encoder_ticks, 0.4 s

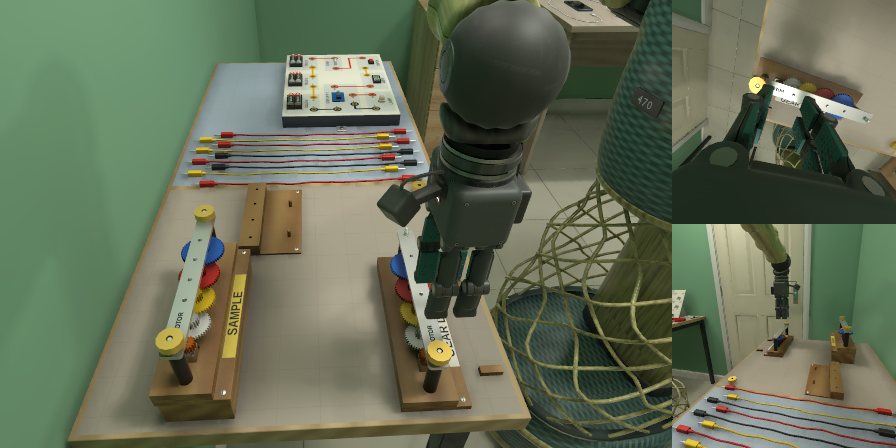R joints 116 -2 70 88 -63 -71 87, 645 288 147, 1 1 -100, -10 -100 -1, 38. Torso joints 552. Camera 817 577 499, -14 -75 -65, -98 18 1
3364,2020,2843,3050,1335,1236,3038,38,552

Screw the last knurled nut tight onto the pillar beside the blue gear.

3361,2145,2852,3207,1281,1240,2806,38,552
